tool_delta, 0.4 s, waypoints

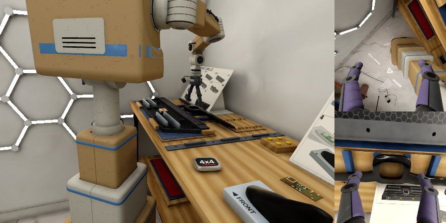R 165 248 1111, 0 100 0, -34 0 94, 126, tips 0 -75 146, 0 74 147. L -394 157 1067, 0 100 0, 95 0 -32, 126, tips 0 75 146, 0 -74 147. Base. Camera 328, 1 27 96, 100 -3 0

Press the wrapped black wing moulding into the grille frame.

R501504533500500501499t500500500i500500500 L500500500500500500500 B500500500
